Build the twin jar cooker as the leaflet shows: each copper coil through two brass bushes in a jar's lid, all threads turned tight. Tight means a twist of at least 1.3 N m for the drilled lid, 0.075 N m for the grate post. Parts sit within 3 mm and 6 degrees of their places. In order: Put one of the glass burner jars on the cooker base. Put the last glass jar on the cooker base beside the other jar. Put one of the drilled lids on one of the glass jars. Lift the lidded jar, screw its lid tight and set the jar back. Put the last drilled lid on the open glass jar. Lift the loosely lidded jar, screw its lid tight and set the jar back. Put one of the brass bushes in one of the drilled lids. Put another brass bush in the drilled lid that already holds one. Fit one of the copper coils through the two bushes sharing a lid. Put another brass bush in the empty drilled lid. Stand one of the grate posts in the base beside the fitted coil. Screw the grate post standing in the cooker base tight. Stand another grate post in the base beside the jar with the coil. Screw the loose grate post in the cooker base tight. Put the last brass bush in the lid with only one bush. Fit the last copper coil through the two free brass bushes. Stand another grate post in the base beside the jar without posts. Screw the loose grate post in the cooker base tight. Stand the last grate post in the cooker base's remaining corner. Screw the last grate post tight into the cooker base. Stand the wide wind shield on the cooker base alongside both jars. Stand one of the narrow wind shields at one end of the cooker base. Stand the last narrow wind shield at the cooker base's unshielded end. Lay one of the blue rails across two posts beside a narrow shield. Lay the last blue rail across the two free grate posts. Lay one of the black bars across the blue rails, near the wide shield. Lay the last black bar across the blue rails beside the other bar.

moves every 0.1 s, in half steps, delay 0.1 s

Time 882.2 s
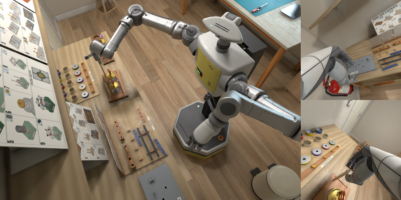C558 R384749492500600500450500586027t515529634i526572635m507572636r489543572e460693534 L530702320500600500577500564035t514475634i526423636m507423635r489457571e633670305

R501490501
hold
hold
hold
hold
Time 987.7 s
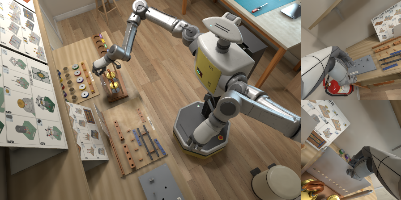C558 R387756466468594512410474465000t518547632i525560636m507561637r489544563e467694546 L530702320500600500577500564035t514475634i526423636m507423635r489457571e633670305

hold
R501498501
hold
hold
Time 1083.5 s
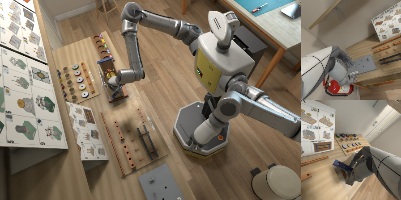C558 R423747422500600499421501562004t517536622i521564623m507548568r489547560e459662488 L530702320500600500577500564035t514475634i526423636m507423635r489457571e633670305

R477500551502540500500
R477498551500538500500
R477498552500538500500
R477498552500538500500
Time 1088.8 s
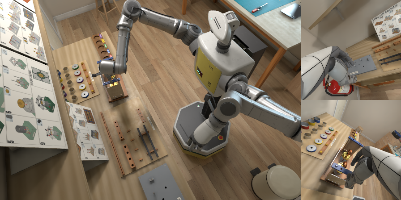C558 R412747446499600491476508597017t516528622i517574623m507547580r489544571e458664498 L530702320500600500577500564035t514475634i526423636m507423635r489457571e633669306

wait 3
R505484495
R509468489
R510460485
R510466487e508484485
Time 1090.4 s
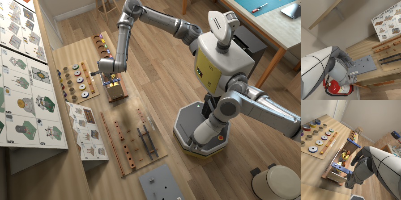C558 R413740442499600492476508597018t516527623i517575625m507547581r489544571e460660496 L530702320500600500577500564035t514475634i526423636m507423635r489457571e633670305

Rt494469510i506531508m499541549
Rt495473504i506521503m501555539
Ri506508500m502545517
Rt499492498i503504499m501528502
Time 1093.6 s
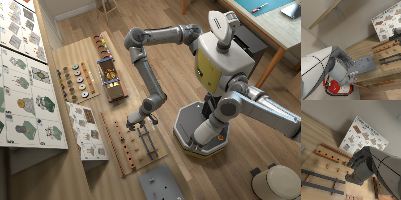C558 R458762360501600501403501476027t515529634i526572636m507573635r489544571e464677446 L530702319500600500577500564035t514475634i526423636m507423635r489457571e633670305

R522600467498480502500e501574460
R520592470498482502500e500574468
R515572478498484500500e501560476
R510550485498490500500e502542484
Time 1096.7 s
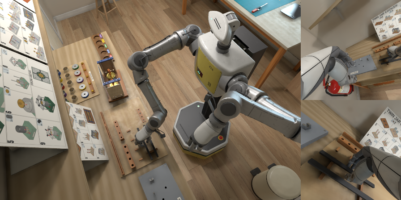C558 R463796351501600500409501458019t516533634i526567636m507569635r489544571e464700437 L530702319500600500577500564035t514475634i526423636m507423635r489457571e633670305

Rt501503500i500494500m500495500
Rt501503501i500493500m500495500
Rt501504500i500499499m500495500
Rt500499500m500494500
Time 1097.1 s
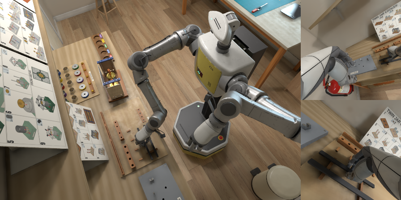C558 R463795351501600500409501458010t516536635i526562637m507563636r489544571e464700437 L530702319500600500577500564035t514475634i526423636m507423635r489457571e633670305

Rt501504499i499495499m500498499
Rt501511497i499491498m500496497r500500498
Rt502518494i498489497m499494496r500500497
Rt502520493i498489496m499493496r500500497
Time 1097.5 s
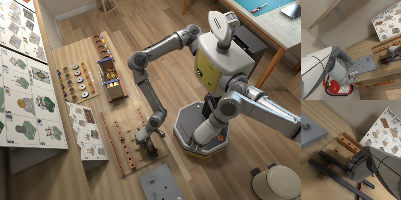C558 R463795351501600500409501458008t516537635i526560636m507561635r489544570e464700437 L530702319500600500577500564035t514475634i526423636m507423635r489457571e633670305

Rt502519493r500500497
Rt502518494r500500497
Rt502518494r500500497
Rt502518494i497489496r500500497
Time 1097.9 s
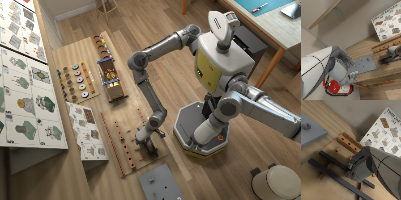C558 R463796351501600500409501459007t516537634i527560636m506561635r489544566e464700437 L530702319500600500577500564035t514475634i526423636m507423635r489457571e633670305

Rt502518494r500501497
R500494502t502518494r500501497
R500486502t502518494e505486495
R500476502t502519494r500501498e504478497
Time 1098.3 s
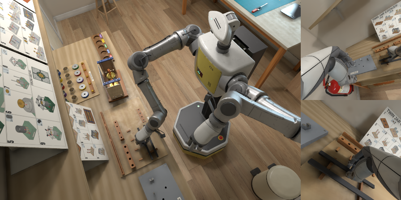C558 R463795351501600500409501458007t516537634i526560636m506561635r489545562e464699437 L530702319500600500577500564035t514475634i526423636m507423635r489457571e633670305

R501464504t502519494m500493497e502476500
R501460504t502519494r499502499
R499462504t502518494
R502474502t502518494
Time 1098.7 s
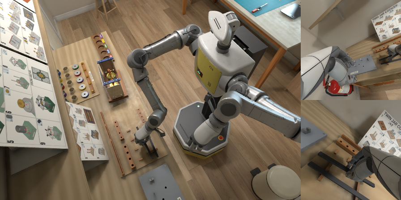C558 R463790351501600500409500458007t516538635i526560636m507561635r489546560e464695438 L530702319500600500577500564035t514475634i526423636m507423635r489457571e633670305

R502486502t502518494
Rt502518494
Rt502518494
Rt502518494
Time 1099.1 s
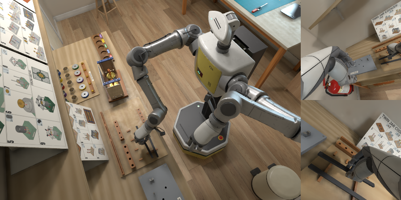C558 R463787351501600500409501458007t516537635i526560636m507561635r488547560e464693439 L530702319500600500577500564035t514475634i526423636m507423635r489457571e633670305

R497486510t502518494
R491466519500502500500t502518494
R484442532t502518494i497488496
R478420546t502518494m499493497e488438549
R473404555t502518494e490424559
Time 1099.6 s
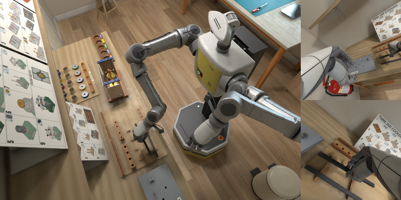C558 R460779356501600500409500459007t516537635i526560636m507561635r488547560e462685446 L530702319500600500577500564035t514475634i526423636m507423635r489457571e633670305

R470396557500502500500t502518494e494422564
R468398560t502518494e495428570
R465404564t502518494e498434574
R462412574502502498500t502518494i497488495e497444582
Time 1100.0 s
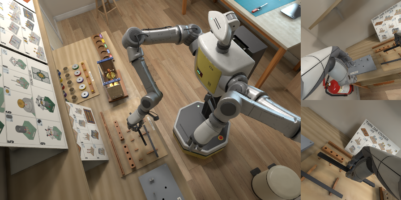C558 R455762365500600499408500460007t516537635i526560636m506561635r488547560e460673456 L530702320500600500577500564035t514475634i526423636m507423635r489457571e633670305

R457426583t502518494e496454590
R450442592500504498500t502518494e496466596
R445462600t502518494m500494497e495480602
R444478606500504498500t502518494e497492602
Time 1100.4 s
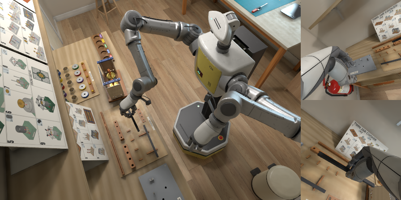C558 R446747381501600499408501461007t516537635i526560636m506561635r488547560e460663476 L530702319500600500577500564035t514475634i526423636m507423635r489457571e633670305

R444490606t501518494e499500601
R444494606502504498500t501518494e502506597
R442498605t501518494e504512595
R444498606500504500500t501518494e510510594
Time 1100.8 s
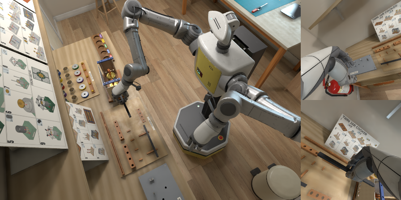C558 R433744405502600500407502464007t516537635i526560636m507561635r488547560e460663503 L530702320500600500577500564035t514475634i526423636m507423635r489457571e633670305

R444498606t501518494e516510591
R444496608500504500500t501518494e519512587
R442498605t501518494e521514583
R442496605500504498500t501518494e524512576
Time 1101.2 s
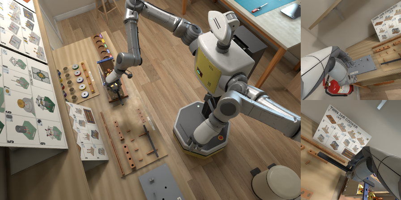C558 R422744424502600499406502465007t516537635i526560636m507561635r488547560e462664517 L530702320500600500577500564035t514475634i526423636m507423635r489457571e633670306

R444498606t501518494e527514570
R444496604500504500500t501518494e528514566
R444496604500504500500t501518494e527514558
R446496602t501518494e526512552
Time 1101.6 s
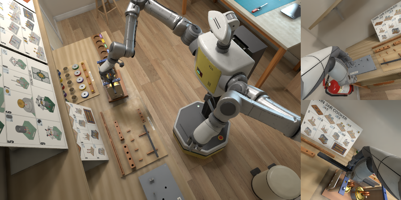C558 R409744448503600499405503468007t516537635i526560636m507561635r488547560e470668536 L530702320500600500577500564035t514475634i526423636m507423635r489457571e633670305

R449498598500504500500t501518494e525510544
R457496583t501518494
R468496560t501518494
R481496536t501518494
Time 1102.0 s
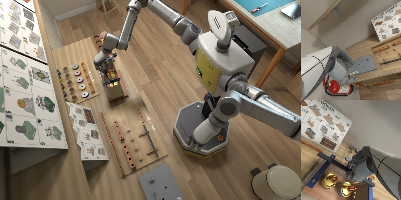C558 R398744466504600499405503470007t516537635i526560636m507561635r488547560e474670544 L529702320500600500577500564035t514475634i526423636m507423635r489457571e633670305

Rt501518494
Rt501518494
Rt501518494m499494498
R502496500t501518494
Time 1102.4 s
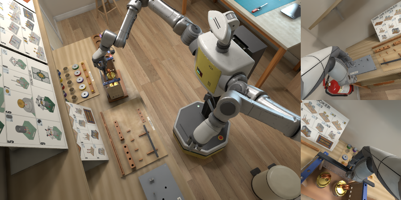C558 R397744469504600499405503470007t516537635i526560636m507561635r488547560e475670545 L529702320500600500577500564035t514475634i526423636m507423635r489457571e633670305

R502500500500502500500t501518494
R502506500500504500500t501518494m500494497
R504512499t501518494
R504514501t501518494i497487495
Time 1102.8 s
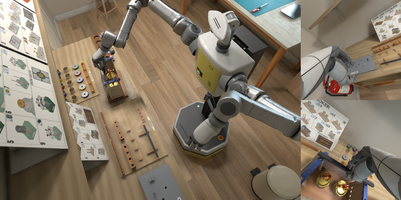C558 R397745469503600499404503471007t516537635i526560636m507561636r488547560e474671544 L530702320500600500577500564035t514475634i526423636m507423635r489457571e633670305

R502512500t501518494
R500506500t501518494
Rt501518494
R504500499t501518494
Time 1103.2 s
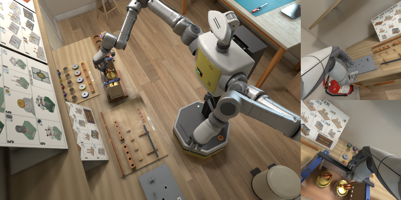C558 R396748469504600499404503471007t516537635i525560636m507561636r488547560e474672544 L529702320500600500577500564035t514475634i526423636m507423635r489457571e633670305

Rt501518494
R506500501t501518494
R504500502t501517494
R501500504t501517494
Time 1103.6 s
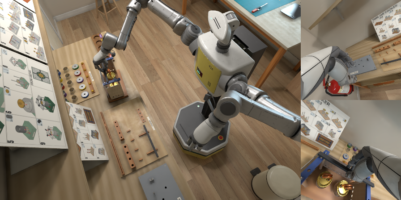C558 R397749469504600499404503472007t516537635i525560636m507561636r488547560e474672544 L530702320500600500577500564035t514475634i526423636m507423635r489457571e633670305

Rt500517494
R500500502t501518494
Rt500518494
R502500498t500518494m500495498
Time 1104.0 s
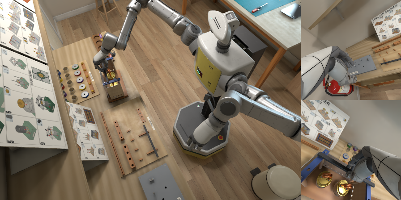C558 R397749469504600499404503471007t516537635i525560636m507561635r488547560e473672544 L530702320500600500577500564035t514475634i526423636m507423635r489457571e633670305

R502502498t500518494
R504506501t500518494
R504504502t500518494
Rt500518494
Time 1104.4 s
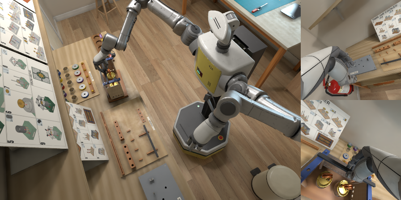C558 R397750469503600499404503471007t516537635i525560636m507561636r488547560e473673544 L529702320500600500577500564035t514475634i526423636m507423635r489457571e633670305

Rt500518494
Rt500517494
Rt500517494
R504498501t500509498i499493498m500497499
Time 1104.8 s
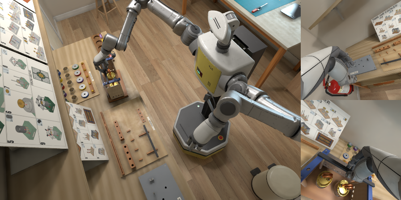C558 R397751469503600499404503471007t516537635i525560636m507561636r488547560e473673544 L529702320500600500577500564035t514475634i526423636m507423635r489457571e633670305

Rt500500501i500499500m500499500
Rt500499500i500501500m500501500
hold
Rt500500499i499501499m500501499
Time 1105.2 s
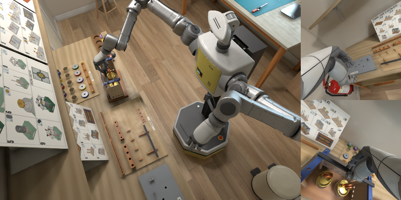C558 R397751469503600499404503471010t516536635i526561637m507562636r488547560e473673544 L530702320500600500577500564035t514475634i526423636m507423635r489457571e633670305

Rt500499499m500501499
Rt499495500i499505500m500505500
Rt499493500i500510499m500508500r500498505
Rt499495500i500508499r500499505
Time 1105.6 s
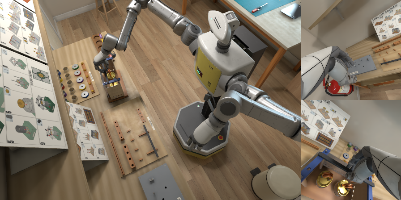C558 R397751469503600499404503472017t516533634i525565636m508566636r488547560e473673544 L530702320500600500577500564035t514475634i526423636m507423635r489457571e633670305

Rt500499500i501504500m499503500r501499506
Rr501499505
Rr500499505
Ri500499500r500499504
